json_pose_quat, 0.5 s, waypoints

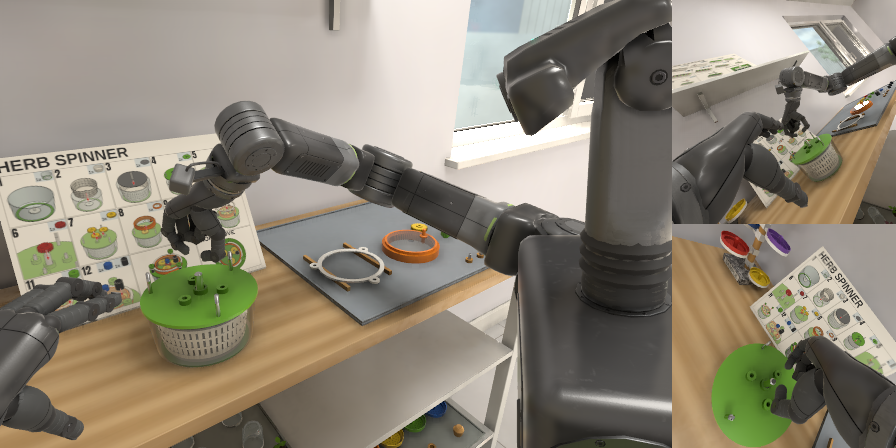R 572 -96 148, 0 -3 -100, 99 -13 1, 14, tips 17 26 107, 17 68 108, 6 43 73, -10 40 65, -22 40 58. L 503 158 181, 15 -75 -64, -12 63 -77, 96, tips 15 12 123, 21 -106 124, 4 -106 125, -13 -107 122, -28 -104 102. Base. Camera 182 385 467, 30 -86 -40, -94 -34 2
{"right": {"position": [0.572, -0.096, 0.148], "rotation": [0.012, 0.752, 0.659, -0.009], "gripper": 0.014, "thumb": [0.017, 0.026, 0.107], "index": [0.017, 0.068, 0.108], "middle": [0.006, 0.043, 0.073], "ring": [-0.010, 0.040, 0.065], "little": [-0.022, 0.040, 0.058]}, "left": {"position": [0.503, 0.158, 0.181], "rotation": [0.042, -0.085, 0.902, -0.421], "gripper": 0.096, "thumb": [0.015, 0.012, 0.123], "index": [0.021, -0.106, 0.124], "middle": [0.004, -0.106, 0.125], "ring": [-0.013, -0.107, 0.122], "little": [-0.028, -0.104, 0.102]}, "base": [0.000, 0.000, 0.000]}

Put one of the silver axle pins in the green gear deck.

{"right": {"position": [0.572, -0.096, 0.152], "gripper": 0.029, "thumb": [0.018, 0.013, 0.119], "index": [0.015, 0.084, 0.121], "middle": [0.006, 0.043, 0.074], "little": [-0.021, 0.039, 0.060]}}
